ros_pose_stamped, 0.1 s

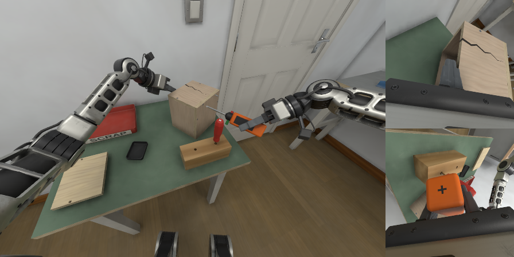R 434 -153 168, -3 80 -60, -64 45 62, 42. L 647 121 179, 53 -55 -64, -55 -80 23, 0. Base. Head 3 46. Camera 121 4 476, 70 3 -72, 5 -100 0
right_pose: {position: {x: 0.4341, y: -0.1535, z: 0.1685}, orientation: {x: -0.311, y: 0.838, z: 0.425, w: 0.142}}
right_gripper: {position: 0.0418}
left_pose: {position: {x: 0.6469, y: 0.1215, z: 0.1786}, orientation: {x: 0.878, y: -0.220, z: 0.361, w: 0.224}}
left_gripper: {position: 0.0000}
base: {forward: 0.0000, left: 0.0000, turn_left: 0.000}
head: {pan: 0.049, tilt: 0.798}

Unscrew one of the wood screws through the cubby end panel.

right_pose: {position: {x: 0.4370, y: -0.1503, z: 0.1685}, orientation: {x: -0.311, y: 0.838, z: 0.425, w: 0.143}}
right_gripper: {position: 0.0318}
left_pose: {position: {x: 0.6450, y: 0.1194, z: 0.1796}, orientation: {x: 0.878, y: -0.221, z: 0.361, w: 0.224}}
base: {forward: -0.0001, left: 0.0000, turn_left: 0.000}
